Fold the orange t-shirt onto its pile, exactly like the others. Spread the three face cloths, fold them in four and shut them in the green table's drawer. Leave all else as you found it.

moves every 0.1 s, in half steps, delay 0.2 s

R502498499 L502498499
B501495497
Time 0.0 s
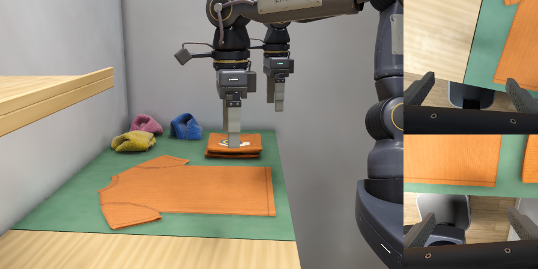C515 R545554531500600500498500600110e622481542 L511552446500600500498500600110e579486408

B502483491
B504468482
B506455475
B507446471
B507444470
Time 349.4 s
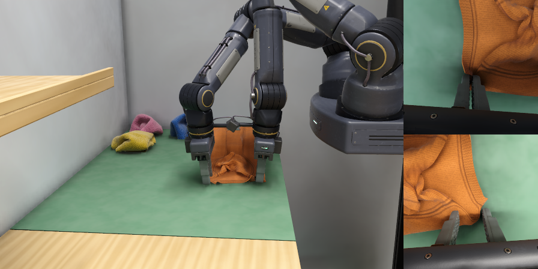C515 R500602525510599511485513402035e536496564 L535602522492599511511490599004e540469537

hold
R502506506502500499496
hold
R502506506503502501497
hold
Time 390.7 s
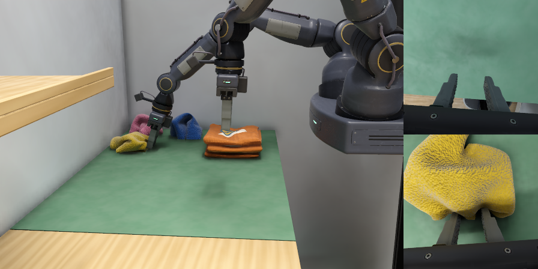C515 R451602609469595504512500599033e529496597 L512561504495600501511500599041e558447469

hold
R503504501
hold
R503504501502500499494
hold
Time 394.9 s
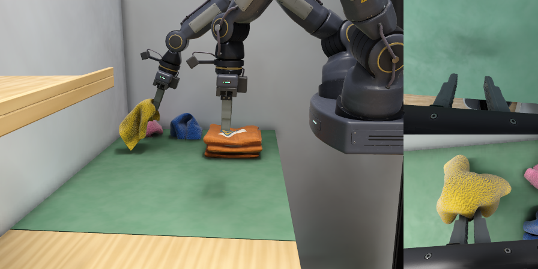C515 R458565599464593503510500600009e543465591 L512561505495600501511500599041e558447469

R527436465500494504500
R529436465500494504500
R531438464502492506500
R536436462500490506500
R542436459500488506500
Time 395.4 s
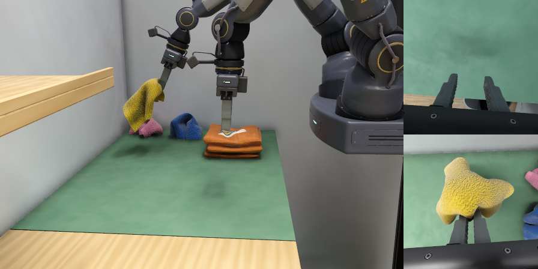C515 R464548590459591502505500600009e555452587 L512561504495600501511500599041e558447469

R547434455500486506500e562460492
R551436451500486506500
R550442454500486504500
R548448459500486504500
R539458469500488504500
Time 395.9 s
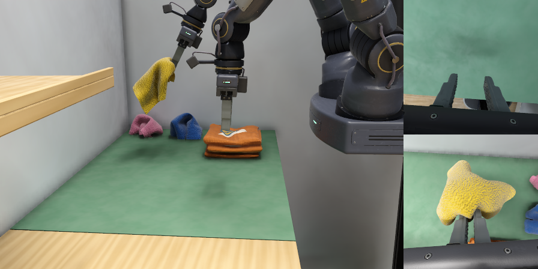C515 R476531578454589498494500600009e572441585 L512561504495600501511500599041e558447469

R531468476500492504500
R518482486
hold
R501500502500498500500
hold
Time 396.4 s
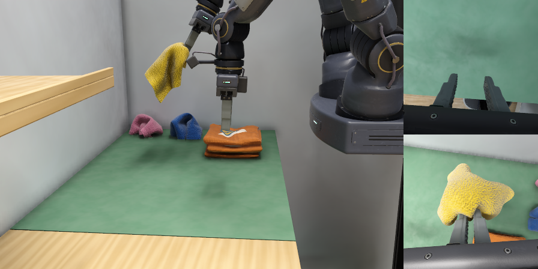C515 R485521570451587493486500599008e583436587 L512561504495600501511500599041e558447469

R503498501
R504498498500498500500
B501505499
R503498501 B502518499
B504535499
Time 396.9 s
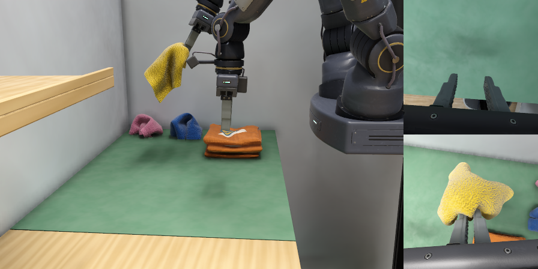C515 R484521570451587493486500599008e583436587 L512561504495600501511500599041e558447469

B506547500
B506552500
B506549499
B505541499
B503527500
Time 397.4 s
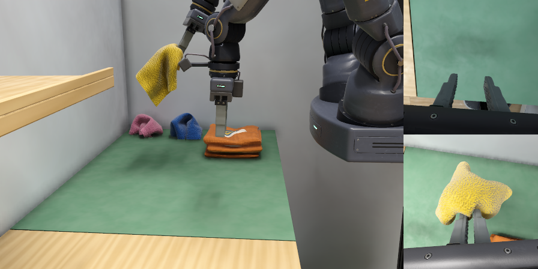C515 R480521552451587493486500599008e578436569 L507561486495600501512500599041e553447451

hold
hold
hold
hold
hold
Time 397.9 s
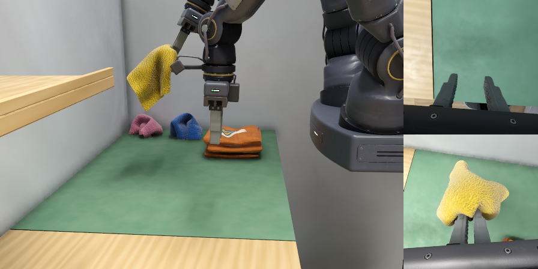C515 R478521542451587493486500599008e576435558 L505561476495600501512500599041e551447440

hold
hold
hold
hold
hold
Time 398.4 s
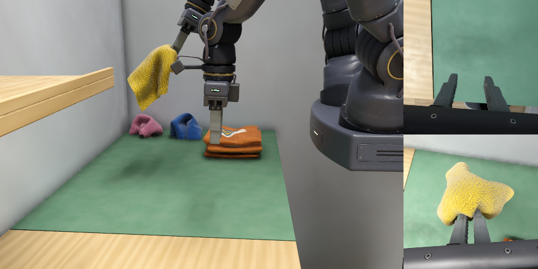C515 R477521541451587493486500599008e576436558 L505561475495600501512500599041e551447440

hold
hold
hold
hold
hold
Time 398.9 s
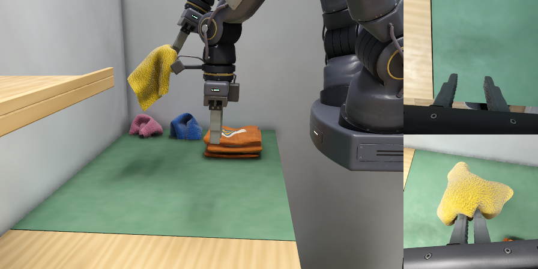C515 R477521541451587493486500599008e576436558 L505561475495600501512500599041e551447440

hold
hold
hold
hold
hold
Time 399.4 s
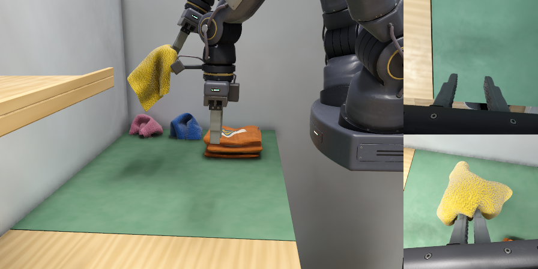C515 R477521541451587493486500599008e576436558 L505561475495600501512500599041e551447440

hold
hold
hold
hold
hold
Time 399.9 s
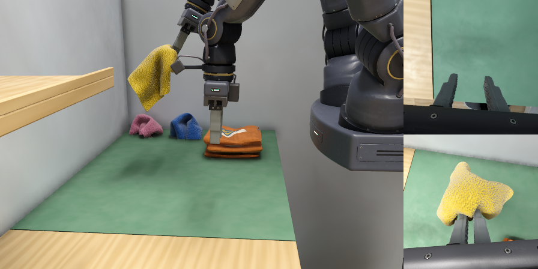C515 R477521541451587493486500599008e576436558 L505561475495600501512500599041e551447440

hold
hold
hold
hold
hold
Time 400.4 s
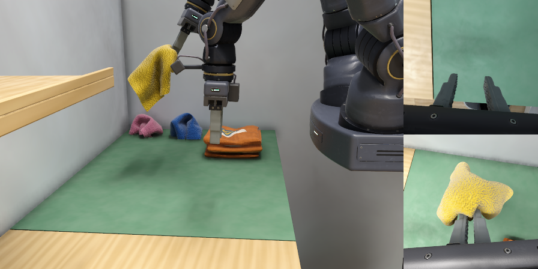C515 R477521541451587493486500599008e576436558 L505561475495600501512500599041e551447440

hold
R508508488501500497500 L505498491500502500500
R515518472500502496500 L510498481500504500500
R518526460500502494500 L513496473500506500500
R521528457500504494500 L514496471500506500500
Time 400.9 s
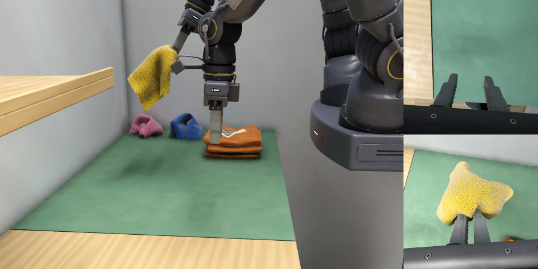C515 R478522541452587493486500599008e576436557 L505561475495600501512500599041e551447440

R522532452501504491500 L515496468500506500500
R524536447501504491500 L515496464498506501500
R526538446501504491500 L517496463498508501500
R527540448501504491500 L517496463500508500500
R525540451500506489500 L516496465500508500500
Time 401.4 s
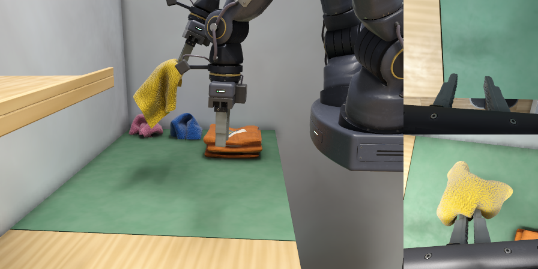C515 R483530528458591496490500599008e574438547 L508560466495600501518500598041e556445436

R524540453500506489500 L516496465500508500500
R525540460501506491500 L518496469500510500500
R526540468499506492500 L515496474498510501500
R525542477499508492500 L515498479498510501500
R523544482499510492500 L516500481500512500500
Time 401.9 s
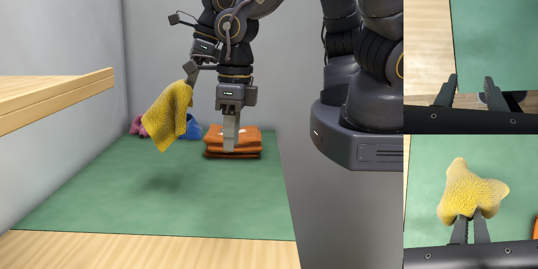C515 R489542515466594499495500600008e572444536 L512560456495600502526499597041e563443433

R520544485499510492500 L516500481500514500500
R520546485501512491500 L515502483500514500500
R521548489501514491500 L516502487500514500500
R520546490499514492500 L514502488500514500500
R519544494498510494500 L511500491498512501500
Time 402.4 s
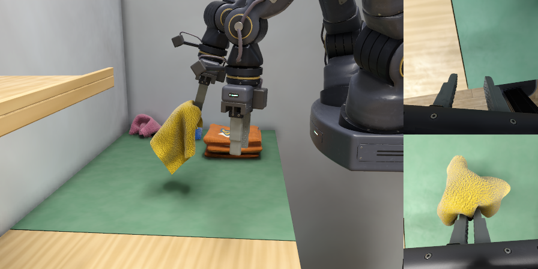C515 R494554509474597501504500600008e569449528 L516560451495600502537500593041e567443432

R516544498498508494500 L509502494498508501500
R516542502 L506500498500504500500
R515538505499502498500
R515536511501500497500 L501498502
R513534516
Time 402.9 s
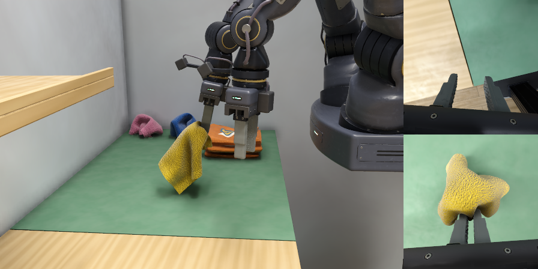C515 R499566508480598502512500599008e565454524 L518561448495600502545500589041e569442431

R513534521499502498500
R513534523499502498500
R514534524
R512532525499500498500
R514530524
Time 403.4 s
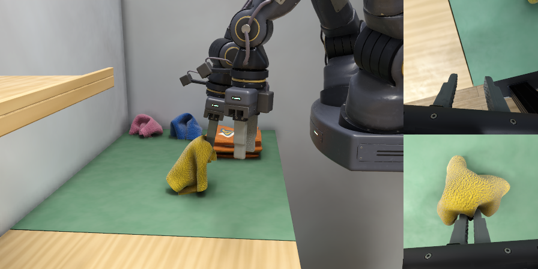C515 R502576511482598502512500599008e561458524 L518561448495600503545500589041e569442431

R513528523
R515528520
R515530520
R516530524
R516528524
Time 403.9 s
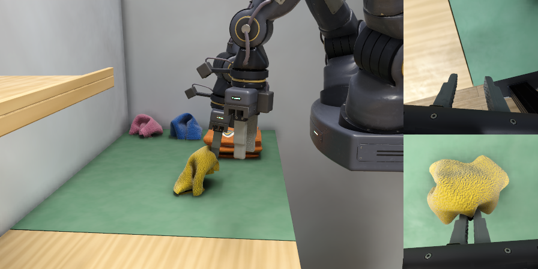C515 R505584517482598502512500599008e556460525 L518561448495600503545500589041e569442431

R516530524
R515528522
R515524520
R512522519
R510518515
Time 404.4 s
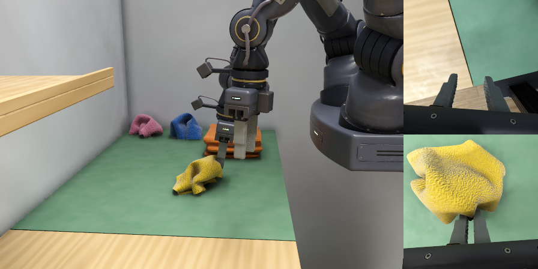C515 R509593523483598502512500599008e551464527 L518561448495600503545500589041e569442431

R509512511
R507506506
hold
hold
hold
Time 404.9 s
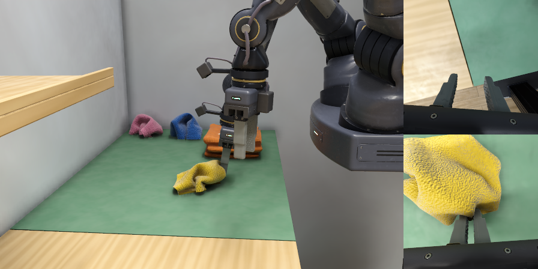C515 R511597526482598502512500599008e548466528 L518561448495600503545500589041e569442431

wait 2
R500500500
hold
R501498502
R501498502
hold
R503500501500500500510
hold
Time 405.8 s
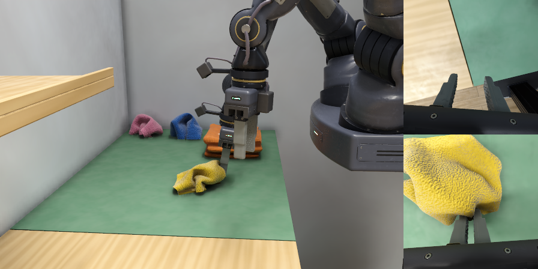C515 R510597526482598502512500599008e548466528 L518561448495600503545500589041e569442431

R503498503500502500514
R503498503
R503498501500500500522
R504500500500500500500
R505498502500500500503
R510490503 L494500507500504500500
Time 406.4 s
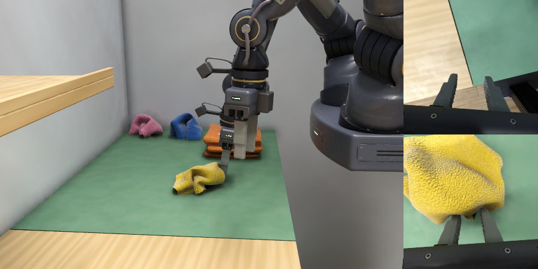C515 R511597526483598502512500599030e548466528 L518561448495600503545500589041e569442431

R512480502 L486502514501508502497
R512470502 L475504523502512504500
R513460501500500500503 L463506532502516504500
R512456502 L457508537502520504500
R509456505 L456508540502520504500
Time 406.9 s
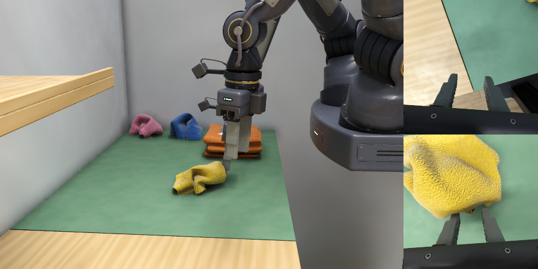C515 R513593526483598502512500599036e551463528 L513562452494600504551500586038e566444431

R495460509500496500500 L453512543501520502500
R480460508499492498500 L447516551501520502500
R458462515501486497500 L444520559501520502500
R445460518501480497500e486490536 L440522565501520502500e432542513
R438462518499476498500e480496541 L441522567501520502500
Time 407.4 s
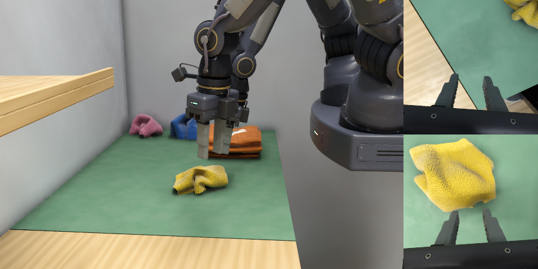C515 R511582527483599501508500600036e556455532 L500566463494600506566500575038e552450431

R440466516499476498500 L445522561501518502500
R450472514499482498500 L456516550501516502500
R460478512499486498500 L466512540501512502500
R479488506 L483506522501506502500
R494494502500496500500
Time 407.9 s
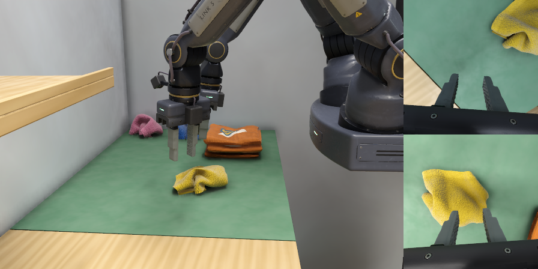C515 R495573531486599498489500599036e552453542 L485572478494600508578500563038e536461436

hold
hold
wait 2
L502498499
hold
L502498499
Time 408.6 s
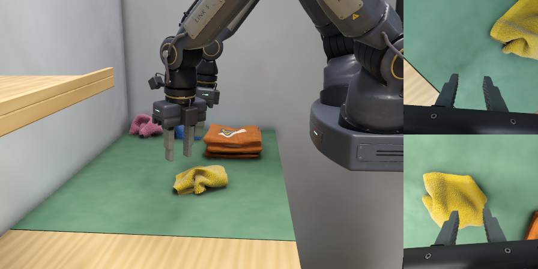C515 R494572532486599498485500599036e551454544 L484572480494599508579500562038e533463437

hold
hold
hold
R499500503500494500500 L500502506500506500500
R498500505500486500500 L501506513500510500500
R497500508500478500500 L500510517501514502500
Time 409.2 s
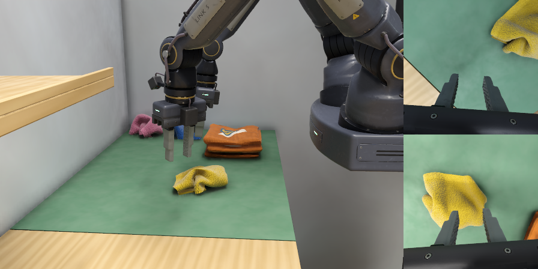C515 R494572532486599498486500599036e551454544 L484572480494599508579500562038e533463437

R495500509499474503500 L499512520501518502500
R495500509499472503500 L499512520500520500500
R493500509498468501500 L497514520500520500500
R493500509498466501500 L496514523503522501500
R493500509499466503500 L497514525503522501500
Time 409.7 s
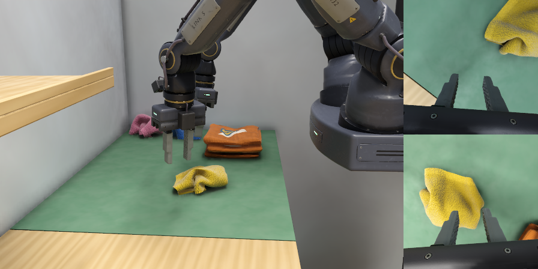C515 R492573533486599495466500594036e548454550 L483575484494599509586500550038e530466438

R493500509499466503500 L499516524503522501500
R493500509498468501500 L499516524501522502503
R493500509500468500500 L498514522501522502500
R493500509501470502500 L498512522501522502500
R496500506499474503500 L499512520502518499500
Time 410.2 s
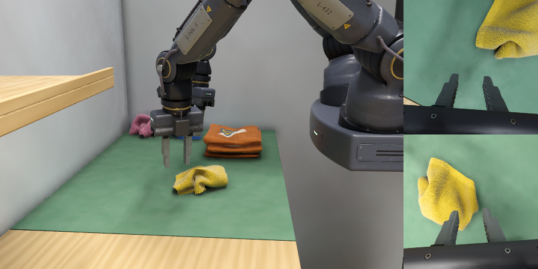C515 R490573535488599490439501579036e545455559 L482580490496599512595500532038e526471439

R497500508498476501500 L499510518502514499500
R498500505498482501500 L499508513501512502500
R498500505500486500500 L499504509501510502500
R501500502500492500500 L502502506
hold
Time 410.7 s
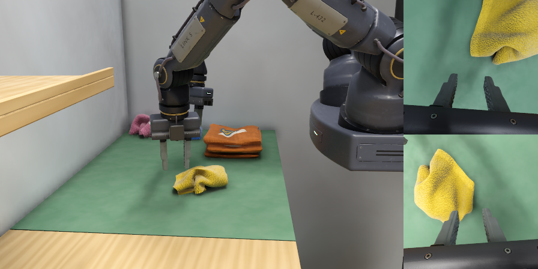C515 R488573537489599486422500563036e542457566 L481583494498599514599500517041e523475441

hold
R503498501
L502500499500500500496
R504496505 L505506502507494501500
R506496509 L510516503517488504492
R506496510 L514524503524482505500
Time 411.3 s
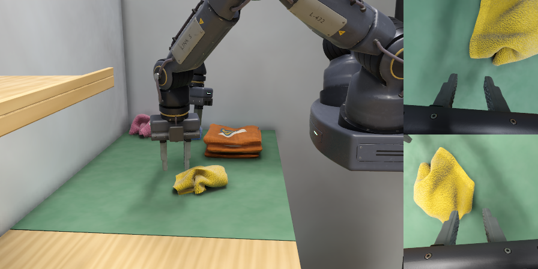C515 R488574538490599486420500560036e542457567 L481584495498599514599500515041e522476441

R507496512 L517528504526480507493
R508494514 L517532506525480507500
R509494516 L514532507522482506500
R510494520 L507532508515490505500
R512494523 L506534509508496503500
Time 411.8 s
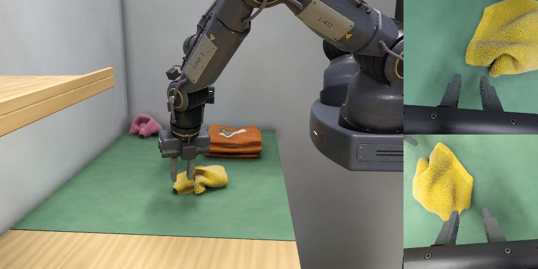C515 R489573541490599486420500560036e543456569 L484591496489594534595501531028e524479433

R512492525 L500534511503498501500
R513492527 L497530514
R508494519 L497520514e486522512
R504496509 L496510517e489516511
L495502515
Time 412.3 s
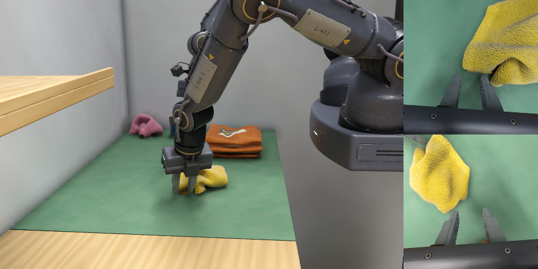C515 R492571547490598486420500560036e545454573 L484600499486591538594500535028e521486434

L497502514
hold
hold
hold
hold
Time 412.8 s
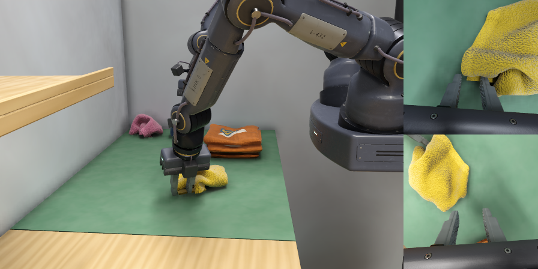C515 R492571547490599486420500560036e546454574 L483601502486591538594500535028e519488437

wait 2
L501500502
L502502504
L502504504
hold
L501502502
L502502504500500500496
L502504504
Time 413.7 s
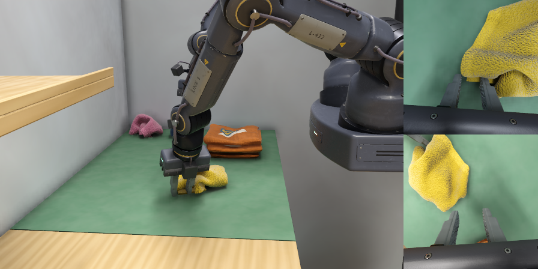C515 R492571547490599486420500560036e546454574 L483602502486591538594500535028e518489437

hold
hold
hold
hold
L503502503500500500496
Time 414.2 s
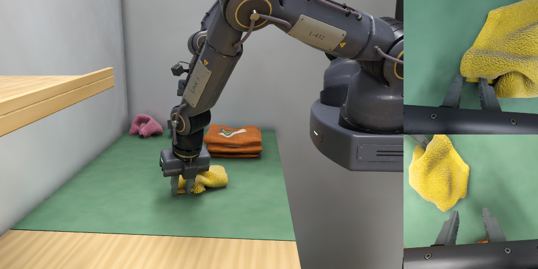C515 R492571547490599486420500560036e546454574 L483602502486591538594500535025e518489437

hold
L503502503500500500497
hold
L503502503500500500497
hold
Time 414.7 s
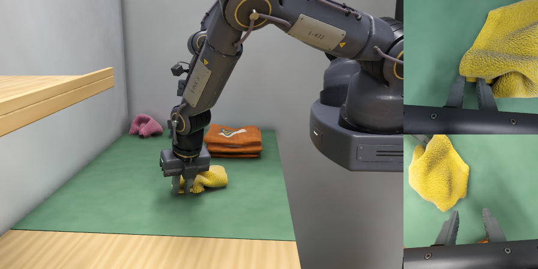C515 R492571547490599486420500560036e546454574 L483602502486591538594500535018e518489438

L503502503500500500497
L505502502
hold
L503504503
L505504502500500500497
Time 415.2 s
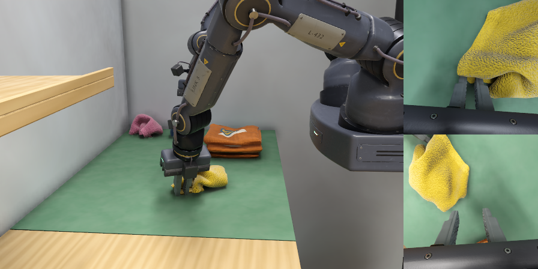C515 R492571547490599486420500560036e546454574 L483602503486592538594500535012e518488438

L505502502
hold
hold
L503504503500500500497
L505502502
L503504501500500500507
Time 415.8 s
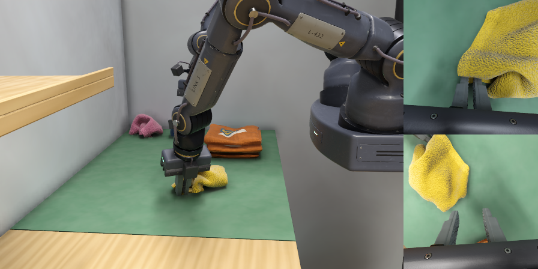C515 R492571547490599486420500560036e546454574 L484602503486592538594500535007e518488438

hold
L502502499
hold
hold
hold
L503504501500500500495
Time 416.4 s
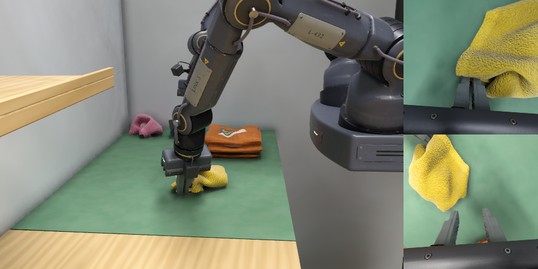C515 R492571547490599486420500560036e546454574 L484602503486591538594500535004e518488438

hold
L504502500
hold
hold
L503504501
hold
L503502501
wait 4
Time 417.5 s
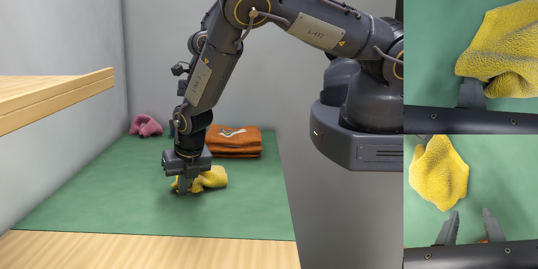C515 R492571547490599486420500560036e546454574 L484602503486591538594500535000e518488439

L504490494495500498510
L506478487490502496519
L506466489483502494500
L505464496478500494534
L503464503473500492500
L502464506469500489519
